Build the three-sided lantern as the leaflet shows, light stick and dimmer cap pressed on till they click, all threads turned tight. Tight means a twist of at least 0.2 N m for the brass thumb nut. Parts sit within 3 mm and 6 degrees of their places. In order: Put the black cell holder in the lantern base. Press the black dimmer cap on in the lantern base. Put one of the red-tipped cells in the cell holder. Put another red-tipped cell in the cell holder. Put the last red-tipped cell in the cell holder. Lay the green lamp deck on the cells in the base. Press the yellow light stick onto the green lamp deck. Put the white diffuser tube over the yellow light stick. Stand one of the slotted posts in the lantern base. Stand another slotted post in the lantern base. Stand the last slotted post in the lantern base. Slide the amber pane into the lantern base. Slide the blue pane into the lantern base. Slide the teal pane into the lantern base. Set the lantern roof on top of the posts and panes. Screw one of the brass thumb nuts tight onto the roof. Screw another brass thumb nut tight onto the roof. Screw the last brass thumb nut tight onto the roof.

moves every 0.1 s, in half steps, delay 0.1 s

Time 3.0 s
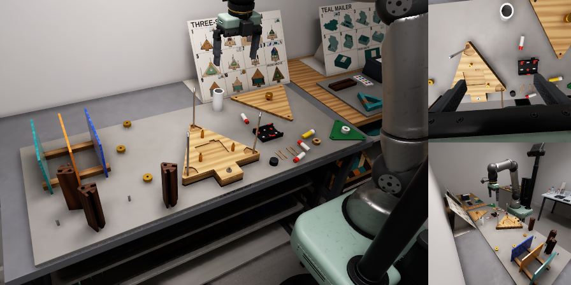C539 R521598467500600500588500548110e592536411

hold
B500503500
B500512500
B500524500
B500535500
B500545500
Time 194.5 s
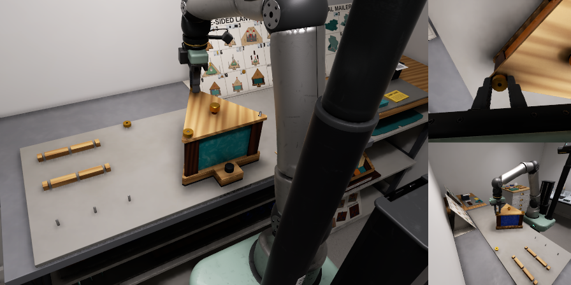C539 R493619461500600500493500400025e534537383

R500502500500612500500
R500502500500604500500
R500502500500566500500
hold
hold
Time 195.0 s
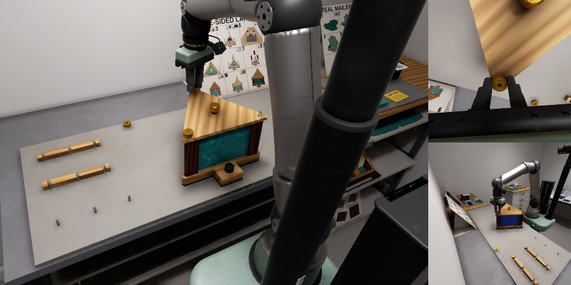C539 R493619461500600500437500423025e532537382

hold
R500502500500500500514
hold
hold
hold
R500500500500472500500
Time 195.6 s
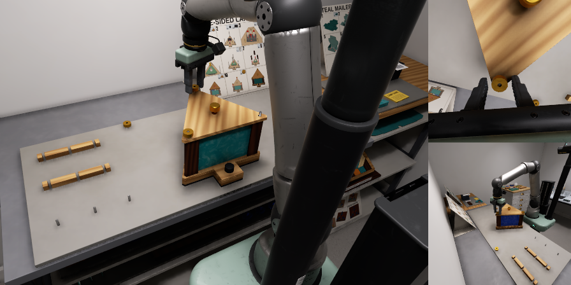C539 R493619461500600500437500423039e532537382

R500500500500424500500
R500500500500394500500e517500508
R500500500500386500500
R500500500500384500500
R500500500500382500500
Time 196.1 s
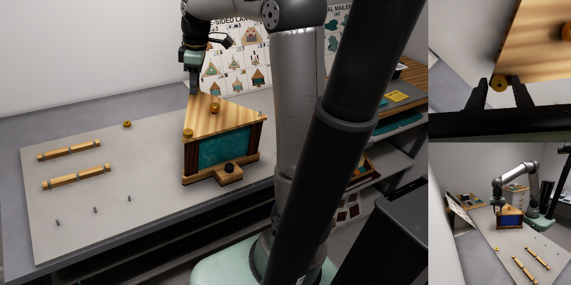C539 R493619461500600500525500403039e536537384

R500500500500384500500
R500500500500384500500
R500500500500382500500
R500500500500382500500
R500500500500384500500
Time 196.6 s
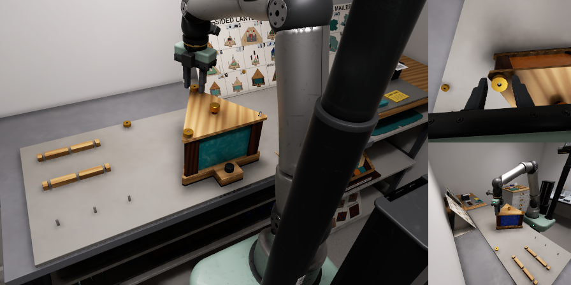C539 R493619461500600500598500480039e538537385

R500500500500384498500
R500500502500384498500
R500500500500384500500
R500500500500382500500
R500500500500382500500e517502510
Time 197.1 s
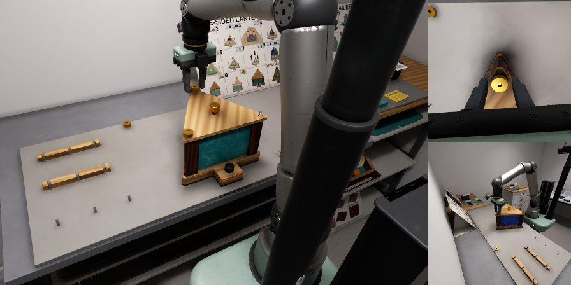C539 R493619461500600500561500580039e541538387

R500500500500384500500
R502500500500384500500
R500500498500384500500
R500500500500384500500
R500500500500384500500
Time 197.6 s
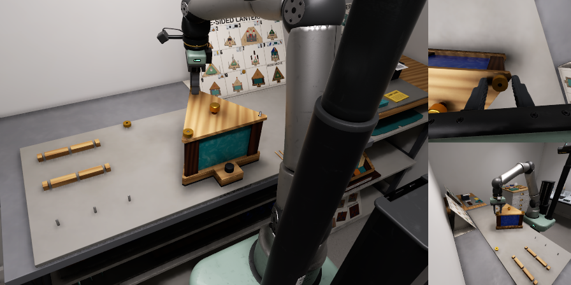C539 R493619461500600500465500594039e545538390

R500500500502384500500
R500500500502392500500
R500500500500406500500e518508514
R500500502500434500479
R500500500500472500500
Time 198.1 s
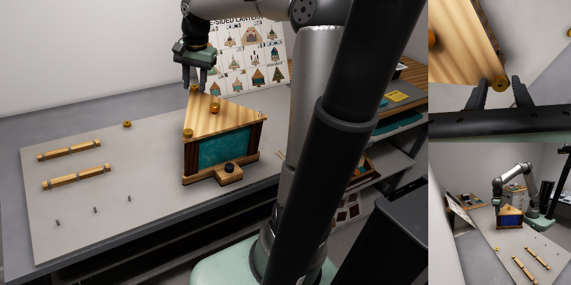C539 R493619461500600500402500518024e549540392

hold
R500500500500500500500
R500500500500526500493
R500500500500572500500
R500500498500604500500
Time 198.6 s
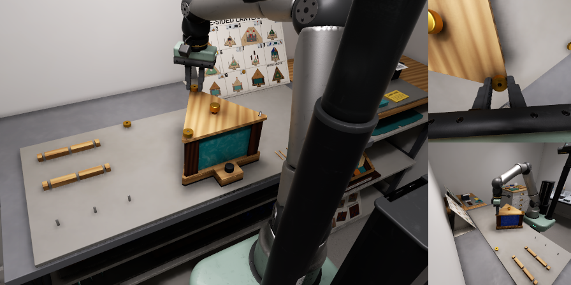C539 R493619461500600500408500540024e548539391

R500500498500614500500
R500500498500614500500
R500500500500614500500
R500500500500612500500
R500500500500614502500
